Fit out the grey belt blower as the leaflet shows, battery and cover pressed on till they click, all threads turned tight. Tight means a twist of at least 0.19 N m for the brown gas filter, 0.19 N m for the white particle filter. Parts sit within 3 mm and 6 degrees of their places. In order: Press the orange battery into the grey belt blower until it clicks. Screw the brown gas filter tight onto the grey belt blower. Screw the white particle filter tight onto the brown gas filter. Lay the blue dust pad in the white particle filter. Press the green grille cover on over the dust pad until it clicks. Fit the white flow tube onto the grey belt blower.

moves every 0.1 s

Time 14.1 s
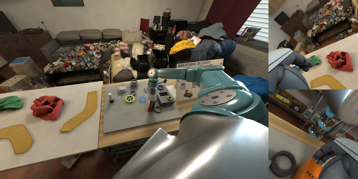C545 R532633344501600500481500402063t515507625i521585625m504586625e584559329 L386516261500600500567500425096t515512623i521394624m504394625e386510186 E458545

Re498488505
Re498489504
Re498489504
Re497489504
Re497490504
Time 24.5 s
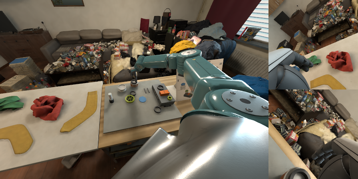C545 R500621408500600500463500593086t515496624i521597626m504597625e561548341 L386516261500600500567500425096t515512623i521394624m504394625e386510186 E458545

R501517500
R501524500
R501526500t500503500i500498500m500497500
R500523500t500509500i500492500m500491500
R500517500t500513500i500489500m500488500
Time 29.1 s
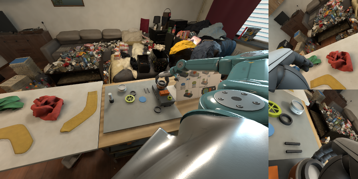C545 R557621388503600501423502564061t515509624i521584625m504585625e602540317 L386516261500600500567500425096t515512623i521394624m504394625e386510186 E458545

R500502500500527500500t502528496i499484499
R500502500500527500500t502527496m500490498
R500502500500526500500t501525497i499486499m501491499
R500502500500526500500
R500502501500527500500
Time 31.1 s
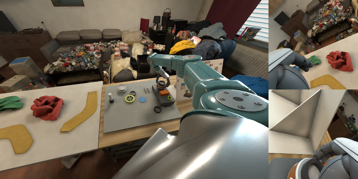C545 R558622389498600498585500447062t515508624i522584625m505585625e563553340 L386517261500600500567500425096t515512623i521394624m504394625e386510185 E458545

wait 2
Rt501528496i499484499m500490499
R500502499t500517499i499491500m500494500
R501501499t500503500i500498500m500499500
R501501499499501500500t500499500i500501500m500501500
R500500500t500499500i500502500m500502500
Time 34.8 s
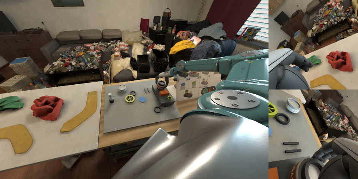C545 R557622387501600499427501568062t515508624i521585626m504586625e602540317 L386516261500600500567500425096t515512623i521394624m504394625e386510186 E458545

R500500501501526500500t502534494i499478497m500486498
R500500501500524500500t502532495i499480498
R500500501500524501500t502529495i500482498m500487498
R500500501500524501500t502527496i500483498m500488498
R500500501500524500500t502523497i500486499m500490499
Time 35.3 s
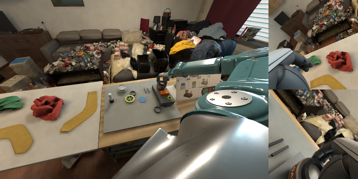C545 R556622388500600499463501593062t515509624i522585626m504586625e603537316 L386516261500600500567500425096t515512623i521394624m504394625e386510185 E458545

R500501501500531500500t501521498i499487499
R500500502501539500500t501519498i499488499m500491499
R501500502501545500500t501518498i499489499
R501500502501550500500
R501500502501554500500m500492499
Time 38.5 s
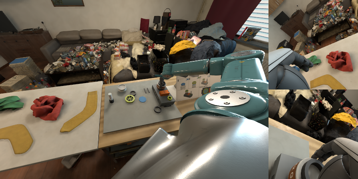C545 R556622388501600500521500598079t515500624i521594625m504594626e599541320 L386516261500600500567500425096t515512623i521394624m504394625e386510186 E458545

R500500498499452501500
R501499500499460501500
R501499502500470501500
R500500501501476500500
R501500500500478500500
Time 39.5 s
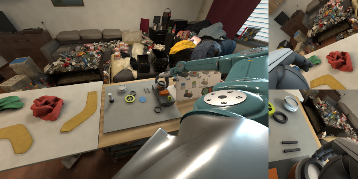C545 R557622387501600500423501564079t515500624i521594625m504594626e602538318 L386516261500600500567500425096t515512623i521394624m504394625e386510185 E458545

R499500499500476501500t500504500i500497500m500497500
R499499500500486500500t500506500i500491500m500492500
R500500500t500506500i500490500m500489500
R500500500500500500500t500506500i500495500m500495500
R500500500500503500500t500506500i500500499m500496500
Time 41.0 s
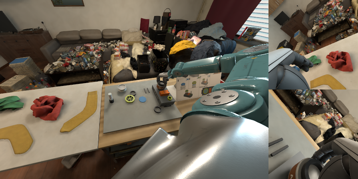C545 R556622388501600499464501593062t514508624i522584625m503585625e602535317 L386516261500600500567500425096t515512623i521394624m504394625e386510185 E458545

R500502501500535500500t503519498i499488499m501493499
R500502502501542500500i499487499
R500502502501549500500
R501502502501553500500
R501502502500555499500
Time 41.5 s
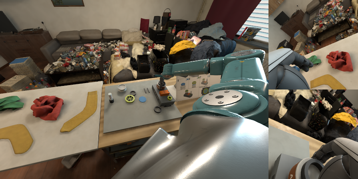C545 R557623389500600500540500592063t515507624i521584625m504585625e597543322 L386516261500600500567500425096t515512623i521394624m504394625e386510186 E458545

R501503502500556499500e468524524
R501503501500556499500
R501503501500556499500
R502503500499556499500t504520499i499489499
R502503500499556499500t505520499
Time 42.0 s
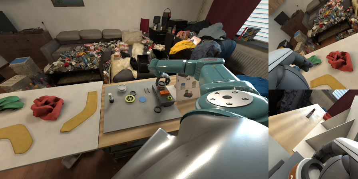C545 R558623389500600500599500515063t514506624i521584625m504584625e579554334 L386516261500600500567500425096t515512623i521394624m504394625e386510186 E458545

R501504499500556499500
R501504499500553500500t506520499
R500504498499536500500
Rt509521499i499488499
hold
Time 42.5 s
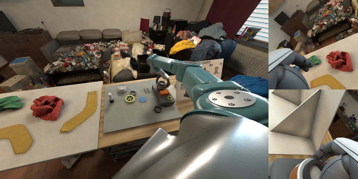C545 R558623389501600500585500447062t511507624i522583625m505585625e564559338 L386516261500600500567500425096t515512623i521394624m504394625e386510185 E458545

Rt510520499i498490499m499493499
Rt508516500i498492500m499494500
R499502499t503506500i499497500m500498500
R499500499t499500500i500501500m500501500
Rt499499500i500501500m500501500
Rt500498500i500502500m500502500
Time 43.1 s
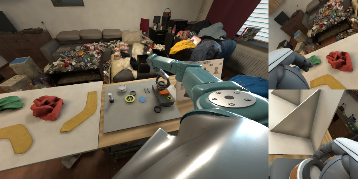C545 R558623389501600500585499447066t511505624i522584625m505587625e564559338 L386516261500600500567500425096t515512623i521394624m504394625e386510185 E458545

Rt500498500i500502500m500502500
R500499499500500500500t501495500i500506500m500505500
R500491500t502491500i499511500m500510500
R500481500t503493500i499511500m499509500
R496471500500498500500e507482502
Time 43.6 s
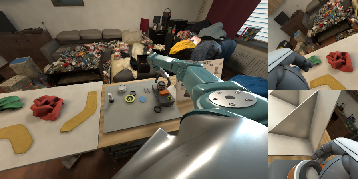C545 R558619389501600500585499447084t513497624i522595625m505596625e565558338 L386516261500600500567500425096t515512623i521394624m504394625e386510185 E458545

R491467500500496500500e505474504
R479474501499490500500e496477505
R466486502499483500500e488488505
R455498503499474500500e484496504
R450506503500467500500t501500501
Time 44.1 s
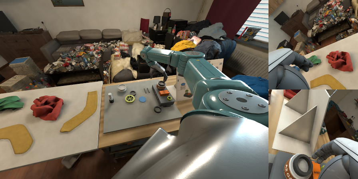C545 R545609389501600500595499470087t514496624i521598625m504598625e562549340 L386516261500600500567500425096t515512623i521394624m504394625e386510186 E458545

R450509502500463500500
R450511502500462501500
R450512503499462501500
R450512503499463500500
R450511503500463500500
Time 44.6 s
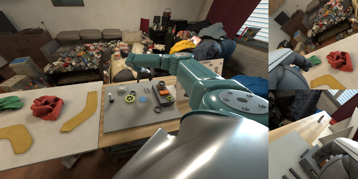C545 R518614391501600499593499537087t515496625i521598625m504598625e553551342 L386516261500600500567500425096t515512623i521394624m504394625e386510186 E458545

R450511502500463501500
R451511502500463501500e486500500
R451511503500462501500e486501500
R450511503500462501500e485502500
R451512503500464501500e484504499
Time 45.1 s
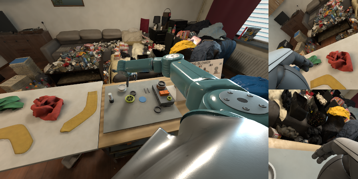C545 R491621392501600499547500588087t515496625i521598625m504598625e544553342 L386516261500600500567500425096t515512623i521394624m504394625e386510186 E458545

R455510503500471501500e481504498
R461509502500479501500e480506497
R471507501500488501500e482504497
R482504501501495501500
R491501501
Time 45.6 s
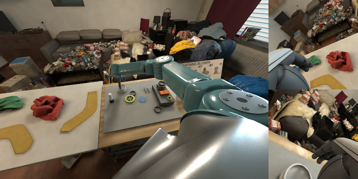C545 R473625393501600500515500599087t515496625i521598625m504598625e534555341 L386516261500600500567500425096t515512623i521394624m504394625e386510185 E458545

R498501501500500500500
R500500501500500500500
hold
R500501500
R501506500
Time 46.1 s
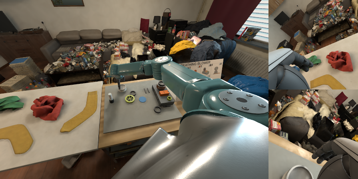C545 R472625393501600500514500599087t515496625i521598625m504598625e533556340 L386516261500600500567500425096t515512623i521394624m504394625e386510186 E458545

R501513500500500501500
R500519500
R500522500t500501500i500497500m500498500
R500520500t500506500i500492500m500492500
R500516500t500510500i500488500m500488500
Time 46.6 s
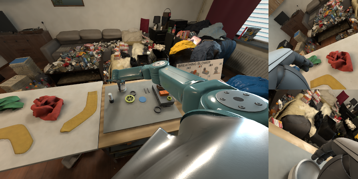C545 R472635393500600500514500599078t515500625i521592625m504593625e532560339 L386516261500600500567500425096t515512623i521394624m504394625e386510185 E458545

R500509500t500510499i500488500m500488500
Rt500509499i500495500m500495500
Rt499500500m500499500
Rt500509501i499493500m500497500
Rt501522499i499485499m500492499
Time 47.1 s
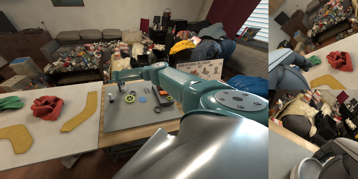C545 R472637393500600500514500599064t515506625i521584625m504586625e531562338 L386516261500600500567500425096t515512623i521394624m504394625e386510185 E458545

Rt502534495i499479497m500488498
R501499500t502532495
R504491500500499500500t502533494i499477496m501486497
R510480500500497500500
R524475499500492500500
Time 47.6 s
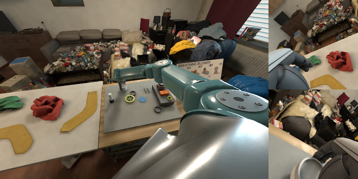C545 R475631393500600500511500599061t515508625i521583625m504585625e535560340 L386516261500600500567500425096t515512623i521394624m504394625e386510185 E458545

R538476497500486500500m500487498e555479508
R546478497500480500500 L501500500
R549481497499476500500t501531495i500479497m500488498
R550482497499474500500t501529496i500480497m501489498
R550482496500473500500t501528497i500481498
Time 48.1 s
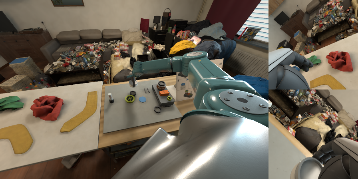C545 R500620391500600500471500596061t515507624i522583625m504585625e567549339 L386516261500600500567500425096t515512623i521394624m504394625e386510185 E458545

R550482496500473500500t501527497i499482498
R550482497499474500500t501526497i499483498m500490499
R549482497499474500500t502531495i499480497m500488498
R548483497499475500500t502534495i499478497
R548483498500475500500
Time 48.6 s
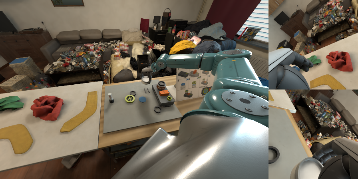C545 R526611389500600500431500573061t515507624i521583625m504584625e592543326 L386516261500600500567500425096t515512623i521394624m504394625e386510185 E458545

R548483498500475499500t502533495i499479497
R548482498500474499500
R548482497500474500500
R544486496500478501500
R539492497500483500500
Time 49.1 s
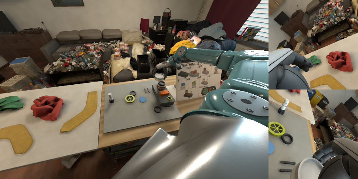C545 R551603388499600500407499538061t515507625i521583625m504584625e601540318 L386516261500600500567500425096t515512623i521394624m504394625e386510185 E458545

R528500498500490500500
R516507499500495500500
R507508499
hold
hold
hold
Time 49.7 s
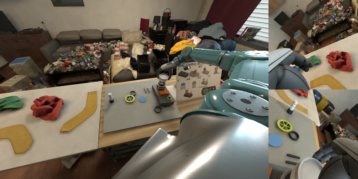C545 R557605387499600500405499531061t515507625i521583625m504584625e602540317 L386516261500600500567500425096t515512623i521394624m504394625e386510185 E458545

R499506499500500499500
R498511499
R499513499500500499500
R499511499
R500509500
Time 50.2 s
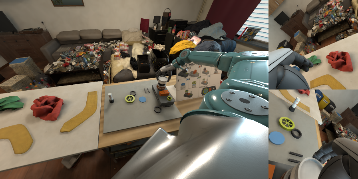C545 R557610387501600500405500531061t515507625i521583625m504584625e601540318 L386516261500600500567500425096t515512623i521394624m504394625e386510185 E458545

R500508500
hold
hold
R500501500
hold
R500501500500502499500
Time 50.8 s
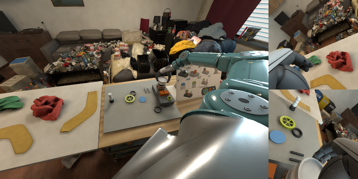C545 R556612387500600501405500531061t515507625i521583625m504584625e601541318 L386516261500600500567500425096t515512623i521394624m504394625e386510186 E458545

R500501501500515499500
R500502501499530499500e513497486
R500502501500536499500
R500501501500535500500
R500501501500533500500
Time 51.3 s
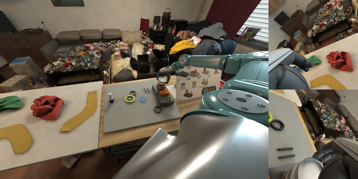C545 R556611387501600500429500571061t515507625i521583625m504584625e606538312 L386516261500600500567500425096t515512623i521394624m504394625e386510186 E458545

R500502501500532500500e503498497
R500502501500533499500
R500502501499534499500
R500501501499536500500
R500501501500541500500
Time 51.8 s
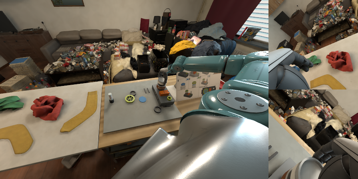C545 R556612388501600500482500598061t515507625i521583625m504584625e606538313 L386516261500600500567500425096t515512623i521394624m504394625e386510186 E458545

R501501502500548499500
R501501502500553499500
R502501502500556499500
R502501501500556500500
R502501501500556500500
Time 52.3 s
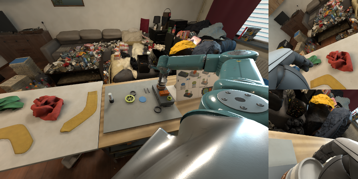C545 R557612389501600500569500572061t515507625i521583625m504584625e593543326 L386516261500600500567500425096t515512623i521394624m504394625e386510186 E458545

R502501500500555500500e460508528
R502501500500555499500
R502501500499555499500
R502501499500555500500
R501501499500543500500
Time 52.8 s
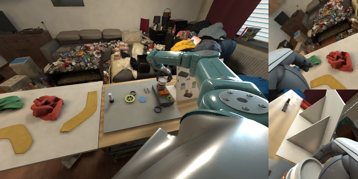C545 R558612389501600499598499480061t515507624i521583625m504584625e573548337 L386516261500600500567500425096t515512623i521394624m504394625e386510185 E458545

R500501499500522500500
hold
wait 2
Rt501517499i499489499m500494499
R500500500500500500500t499500500i500499500m500499500
R500499500t500499500i500501500m500501500
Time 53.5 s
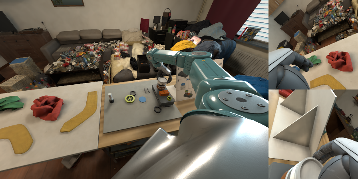C545 R558612389501600499592499461063t515506624i521583625m504585625e569549338 L386516261500600500567500425096t515512623i521394624m504394625e386510185 E458545

R499499500500497500500t500499500i500502500m500502500
R499500500500478500500t500499500i500502500m500502500
R499501500500457500500t500498500i500502500m500503500
R499501500500446501500t500493500i500509500m500507500
R498500500500445501500t500495500i500508500
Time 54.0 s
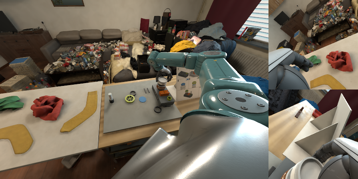C545 R557612389501600499598500521076t515500625i521591626m504591625e580547334 L386516261500600500567500425096t515512623i521394624m504394625e386510186 E458545

R498500500500445500500
R498500500500445500500i500501500
R499500499499445501500t500501500
R499500498499445501500
R499500498500444501500e531489470
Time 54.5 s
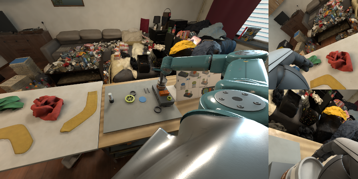C545 R556612388501600499534500594079t515500624i521594625m504594625e599541321 L386516261500600500567500425096t515512623i521394624m504394625e386510186 E458545

R499500499500446501500
R500500499499454501500
R501499500499462501500
R501499500500466501500
R500499500500467501500
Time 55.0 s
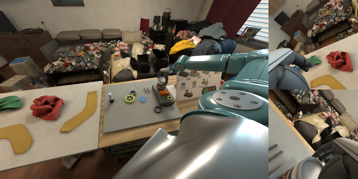C545 R556612387501600499459501591079t515500624i521594625m504594625e606536312 L387516261500600500567500425096t515512623i521394624m504394625e386509186 E458545

R501500500500469500500
R501500500500470500500
R501501499500469500500
R500500499500466500500
R500500499499462501500
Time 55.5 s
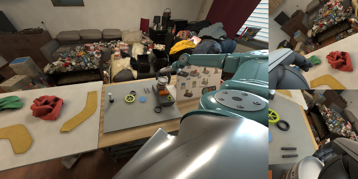C545 R557612387501600499415501553079t515500624i521594625m504594625e604538314 L387516261500600500567500425096t515512623i521394624m504394625e386510186 E458545

R499499500500465501500t500504500i500497500m500496500
R499499500500479501500t500509500i500491500m500490500
Rt500502500i500499500m500499500
R500500499500500500500t500511500i499493500m500497500
R499500500500506500500t501522499i499488500m500495499
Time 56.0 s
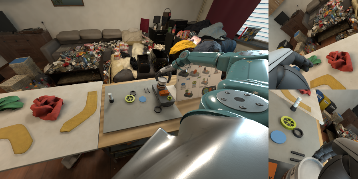C545 R557611387500600499405500531066t515506625i521587626m504588625e600540319 L387516261500600500567500425096t515512623i521394624m504394625e386510186 E458545

R500501501500520499500t502534496i499479499m500489499
R499501501500533499500
R499501501501537499500t502533493i499478497m500488498
R499501501501534500500
R499501502500531500500t501532494m501487498
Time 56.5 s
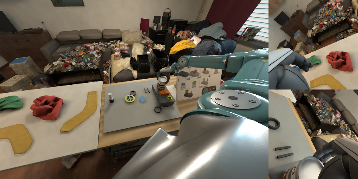C545 R557612387501600500436501577062t516509624i521585626m504586625e606536313 L387516261500600500567500425096t515512623i521394624m504394625e386510186 E458545

R499500502500530500500t501530495i500480498m501489499
R499500501500532500500t501527496i500483498m501491499
R500501502500534500500t501523497i499487499m500493499
R500501502500535500500t502518498i499489499m500493499
R500500502500539500500t502515499i499491500m500494500
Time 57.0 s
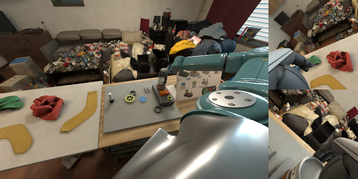C545 R556612388500600499490501599062t515509624i521586625m504587625e605535313 L387516261500600500567500425096t515512623i521394624m504394625e386510186 E458545

R501500503500547500500t502514500i499492500m500495500
R501500503500553500500i499491500
R502501502500556499500t502520498i499488499m500493499
R502501502500556499500t502529496i499483499m500491499e467517530
R502501501500556499500t502534494i499480498m500489498
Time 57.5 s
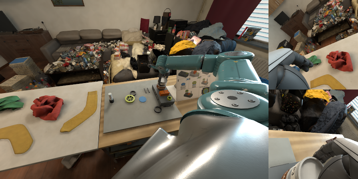C545 R557612389500600500576500565062t515508625i521585626m504586625e594544325 L386516261500600500567500425096t515512623i521394624m504394625e386510186 E458545

R503501501500556499500t502532495
R502501500500556500500t502531495i500481498
R502501499500555500500t502529495i500482498m501490498e462511520
R502501499500555499500t502527496i499484498m501491499
R501500499500543499500t501525497i499485499m500492499
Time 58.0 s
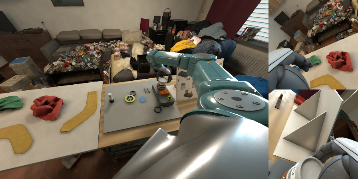C545 R558612389500600500596499471062t516509624i521585626m504586625e574550337 L386516261500600500567500425096t515512623i521394624m504394625e386510185 E458545

R501500498500521500500t501523497i499486499
R500500498500505500500t501520498i499487499m500493499
R500500499t500519498i499488499
hold
hold
R500500500500500500500t500509500i500494500m500497500
